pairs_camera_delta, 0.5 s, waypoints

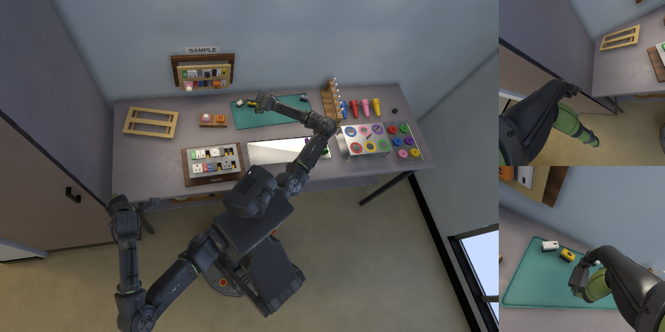R 48 -312 1566, -12 39 91, 8 -91 40, 37, tips 15 20 124, 23 71 125, 7 73 125, -10 42 56, -22 42 51. L -434 164 1060, -11 42 90, 63 73 -26, 96, tips 15 12 123, 21 -106 124, 4 -106 125, -13 -107 122, -28 -104 102. Base. Camera 1377, 11 -42 -90

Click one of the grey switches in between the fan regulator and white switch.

R: position x=+46 y=-5 z=+12 rotation rx=-2.9 ry=+27.0 rz=-12.5 grip=-14 thumb thumb_x=+2 thumb_y=+25 thumb_z=-7 index index_x=-1 index_y=-13 index_z=-3 middle middle_x=-2 middle_y=-15 middle_z=-5 ring ring_x=+0 ring_y=+1 ring_z=-1 little little_x=+0 little_y=+0 little_z=-1 | L: position x=+0 y=+0 z=+0 | base forward=+0 left=+0 turn_left=+0.0
